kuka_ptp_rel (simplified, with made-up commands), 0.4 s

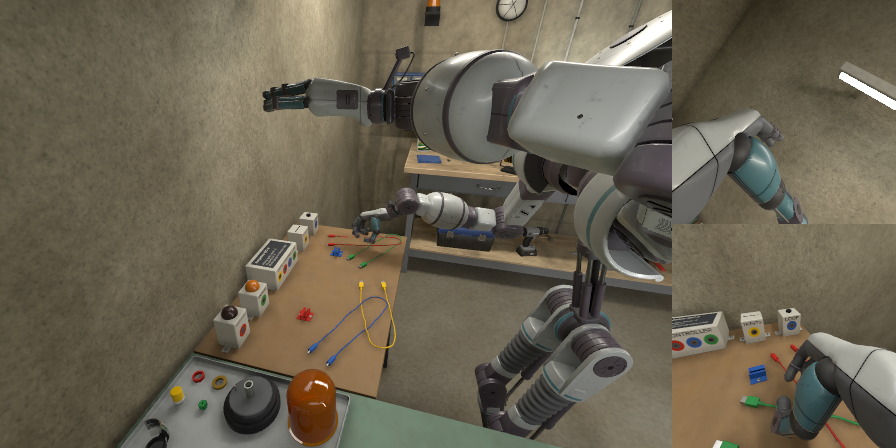R joints 1 36 8 120 24 -63 66, 582 -405 57, 35 40 -85, 74 -67 -1, 15, tips 24 32 133, 26 82 135, 8 54 93. L joints -36 132 66 125 29 -61 168, 706 59 682, 69 -69 -25, -73 -66 -20, 119, tips 21 14 152, 30 -130 154, 6 -130 154. Torso joints 548. Base. Camera 543 801 803, 10 -87 -49, -99 -11 -1

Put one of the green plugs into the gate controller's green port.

R: PTP_REL {A1 0.79, A2 -2.06, A3 -2.26, A4 -2.75, A5 -2.55, A6 2.38, A7 -0.38}
R: GRIP(11.9)
R: SET_thumb({thumb_x -0.3, thumb_y 0.6, thumb_z -0.7})
R: SET_index({index_x 0.5, index_y -3.0, index_z -1.2})
